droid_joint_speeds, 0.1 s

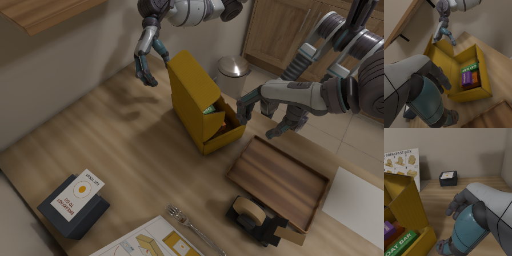R joints 41 29 -11 98 70 -67 9, 720 -158 891, -13 64 -75, 95 29 9, 62, tips 22 18 154, 30 100 155, 6 100 155. L joints 98 72 -91 123 81 -34 -22, 610 209 965, 27 -4 -96, -35 93 -13, 50, tips 22 -22 153, 30 -93 155, 6 -93 155. Torso joints 488. Base. Camera 901 369 1381, -28 -48 -84, -86 50 0

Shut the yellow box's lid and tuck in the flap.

[0.11, 0.05, -0.12, -0.09, 0.00, -0.10, -0.22, 0.48, 0.000, 0.000, 0.000, 0.000, 0.000, 0.000, 0.000, 0.000, 0.000, 0.11, 0.00, 0.21, -0.19, 0.09, -0.20, 0.96, 0.58, 0.000, 0.000, 0.000, 0.000, 0.000, 0.000, 0.000, 0.000, 0.000, 0.000, 0.000, 0.000, 0.00]
